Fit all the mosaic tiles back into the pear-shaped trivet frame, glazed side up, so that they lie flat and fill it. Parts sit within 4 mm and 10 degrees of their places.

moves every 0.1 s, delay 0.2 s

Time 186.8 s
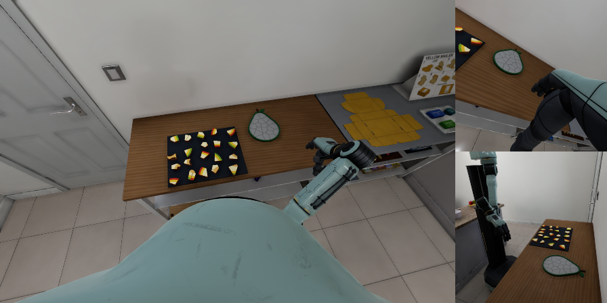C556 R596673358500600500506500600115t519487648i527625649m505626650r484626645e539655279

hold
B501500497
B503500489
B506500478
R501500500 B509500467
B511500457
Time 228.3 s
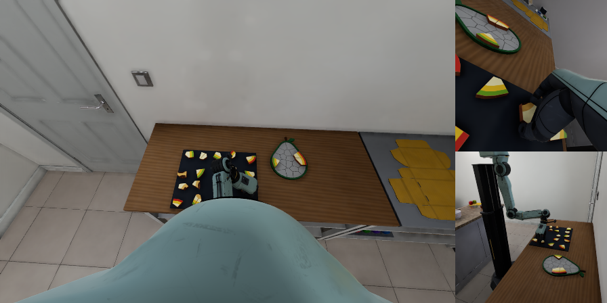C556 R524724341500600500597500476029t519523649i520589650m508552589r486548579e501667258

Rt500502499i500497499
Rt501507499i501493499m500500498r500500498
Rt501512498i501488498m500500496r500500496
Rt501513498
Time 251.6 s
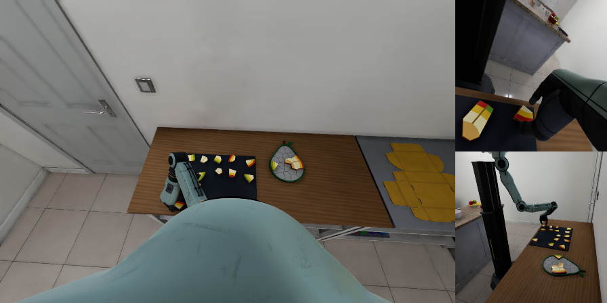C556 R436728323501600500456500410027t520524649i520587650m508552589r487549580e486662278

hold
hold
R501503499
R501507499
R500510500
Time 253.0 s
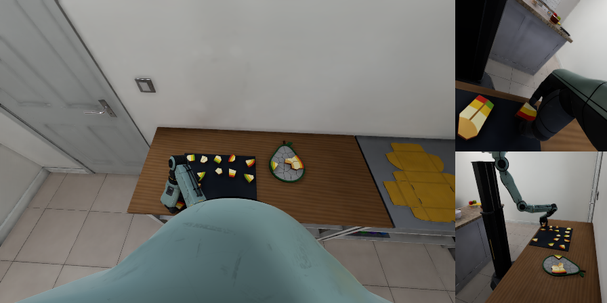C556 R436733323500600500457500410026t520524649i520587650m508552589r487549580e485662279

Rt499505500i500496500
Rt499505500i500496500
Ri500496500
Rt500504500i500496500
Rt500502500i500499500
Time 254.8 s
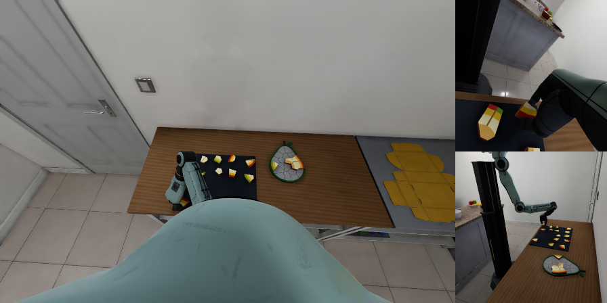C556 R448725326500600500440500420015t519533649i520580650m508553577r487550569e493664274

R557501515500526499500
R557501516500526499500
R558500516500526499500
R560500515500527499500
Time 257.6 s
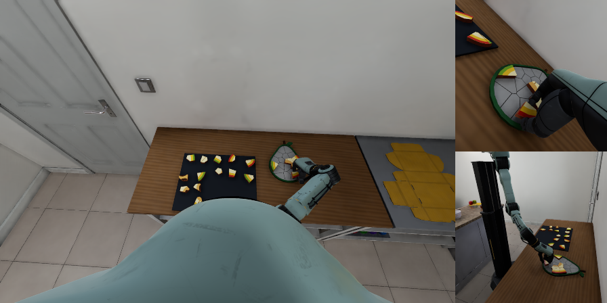C556 R597729366500600500484500599016t519533649i520580650m508554575r487551567e543652283

R500502500500503500500
R500504500500504500500
R500506500498503500500
R500507501497501499500
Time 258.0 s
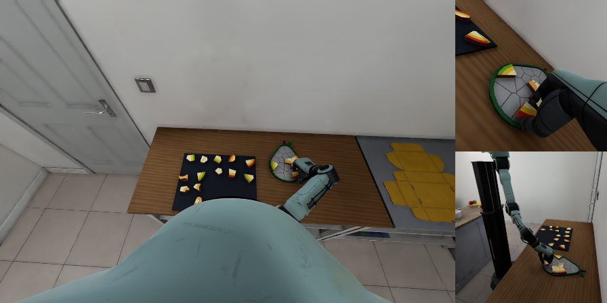C556 R597730366500600500487500599016t520533649i520580650m508554575r487552567e542653283

R500507501496500499500
R500505500496500499500
R501502500496500499500
hold
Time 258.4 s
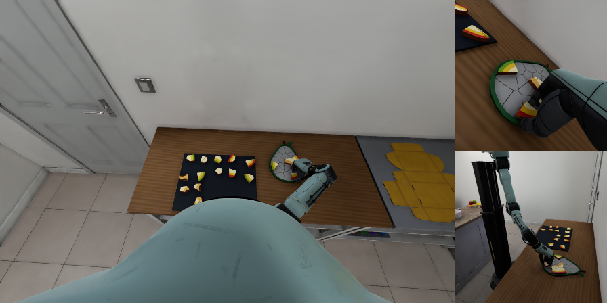C556 R597733366501600494488506599016t520533649i520580650m508554575r487552567e543652285

R500500499
hold
hold
hold
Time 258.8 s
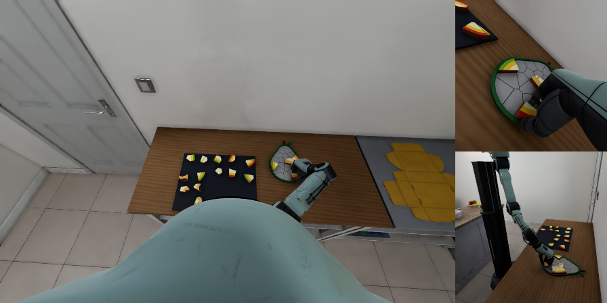C556 R597733366502600492488508599016t520533649i520580650m508554575r487552567e543651286

R500500500500499500500t501508498i501493498
R501500500t500501500i500499500
R501499500500499500500t500499500i500501500
hold
Rt500499500i500501500
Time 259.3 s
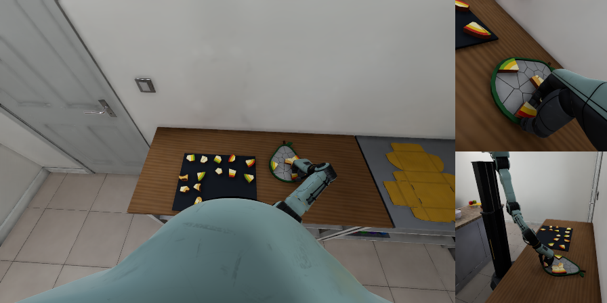C556 R597733366502600492487508599018t519531649i520582650m508554575r487552567e544651286

Rt500499500
R500497500t500496500i499504500
R500493500t500492500i499507500m500499506r500498505
R499489500t500489500i499510500m500498509r500498506
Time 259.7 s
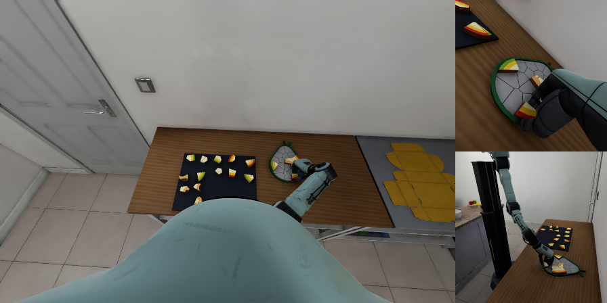C556 R598733366502600492487508599020t519530649i520584650m508554575r487552567e544651286

R497485500500498501500i500507500m500498509r500499506
R489486499500493501500m500500507r500499507
R482489499500487501500m500501505r500499506
R471494499500480502500r500499505
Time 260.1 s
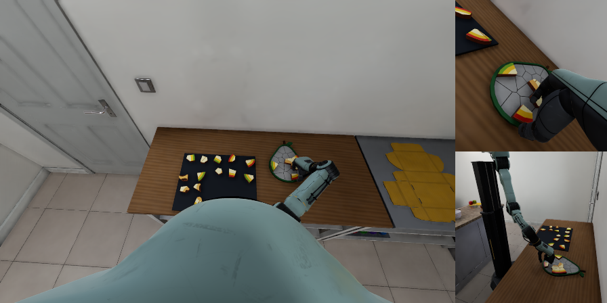C556 R595727366501600493482507598034t519519649i519593650m508552586r487550575e542652285

R463497499501474502500m499500502
R456500498501469503500
R452500498501466503500m500500501
R451500498501464503500
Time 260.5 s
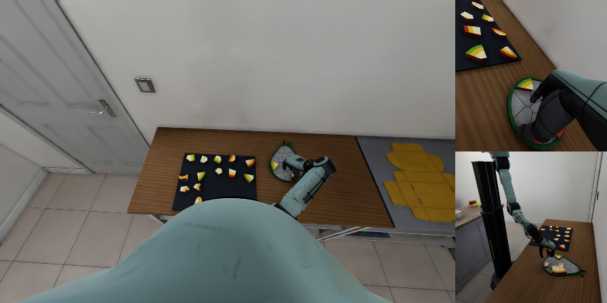C556 R577725365502600495442505581035t519519649i520593650m508552589r487549580e539653286

R450500498501464503500
R450500498501464502500
R449500498501464502500
R449501498501464502500
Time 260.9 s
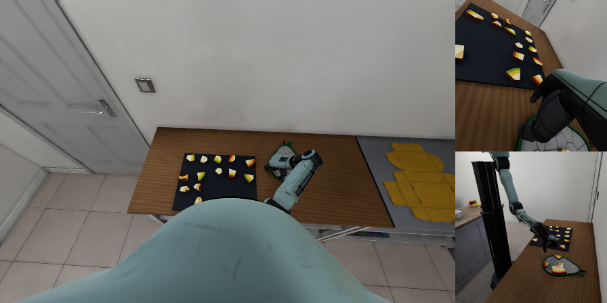C556 R556725364502600498408502539035t519519649i520593650m508552590r487549580e534653290

R451501498501465502500
R458503498500470502500
R467504499500477501500
R478506499500485501500
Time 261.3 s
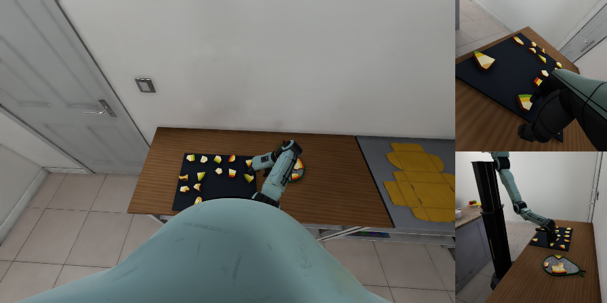C556 R536726363500600500400500492035t519519649i520593650m508552590r487549580e528652296

R487507499500491501500
hold
R499501500500499500500
hold
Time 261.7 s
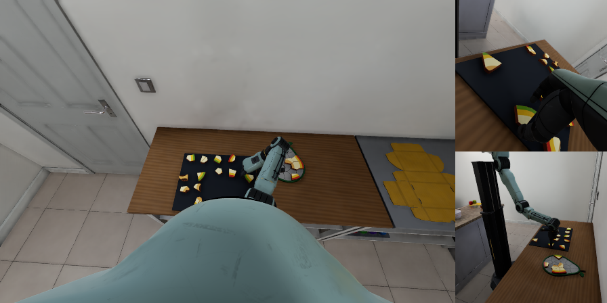C556 R531728363500600500402500481035t519519649i520593650m508552590r487549580e525652298

hold
R500504499
R500508499
R500509500
R500509500
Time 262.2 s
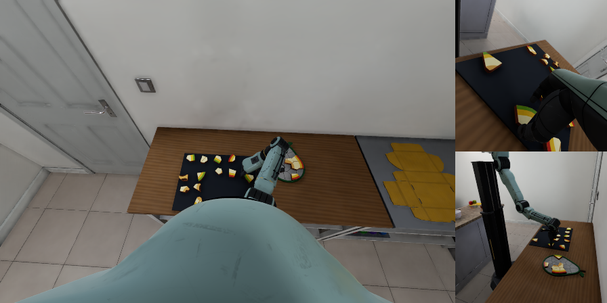C556 R531729363500600500402500480035t519519649i520593650m508552590r487549580e525651299

R500507500
R500505500
hold
R500501500
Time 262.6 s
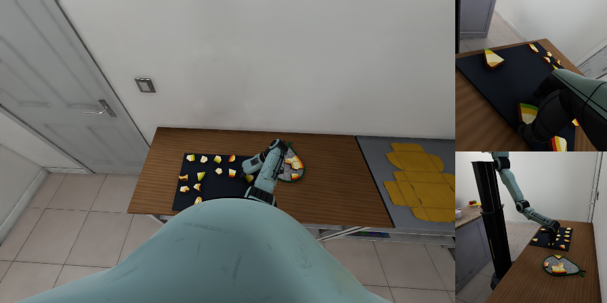C556 R531733363500600500402500480035t519519649i520593650m508552590r487549580e526651299

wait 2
Rt500502500i500498500
Rt500505500i500495500
Rt500505500i500495500
Rt500505500i500495500
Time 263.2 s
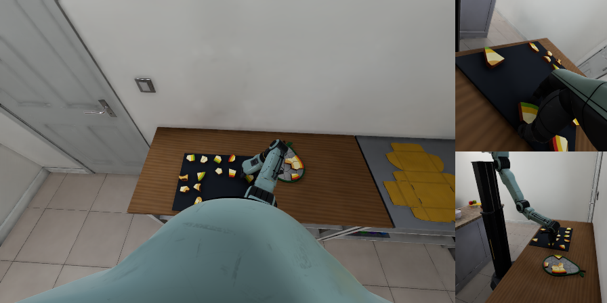C556 R531734363500600500402500480034t519519649i520592650m508552590r487549580e526651300

Rt500504500i500495500
Rt500504500i500495500
Rt500501500i500498500
Rt500505499i500494499m500500499r500500499
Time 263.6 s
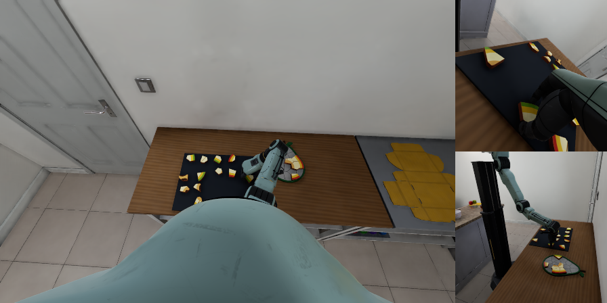C556 R531733363500600500402500480026t519525649i520586650m508552589r487549580e526651300

Rt500510498i501490498m500499496r500500496
Rt501513497i502487497
R500499500m500500496r500500496
R500496500t501514497i502486497m500500496r500500497
R500493500m500500496r500500497
R501489501t501514498m500500496r500501497
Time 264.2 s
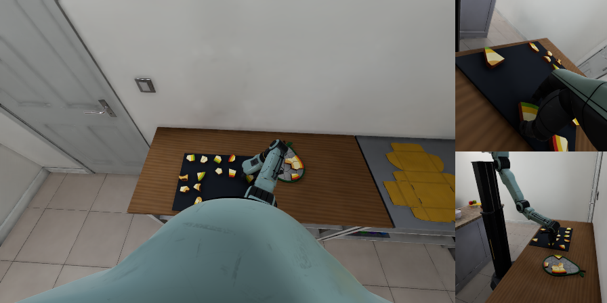C556 R531733363500600500402500480024t520526648i520585650m508552585r487549575e525651299

R503484502500501500500
R508483507500505500500m500500496r500501497
R515485513500510500500
R524484521500516500500m500501497r500501497
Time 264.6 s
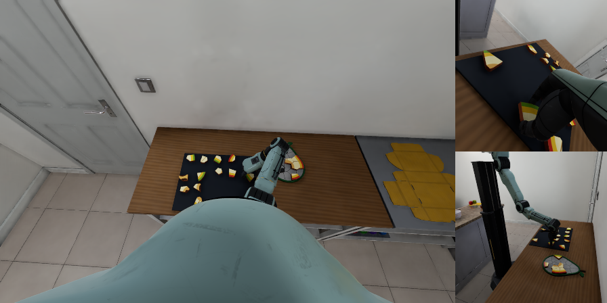C556 R532728363500600500402500482024t519526649i520585650m508552580r487550572e526651299

R532482527500521500500
R537476532500524501500
R540468535500527500500m500501499r500501499
R542461537501528500500
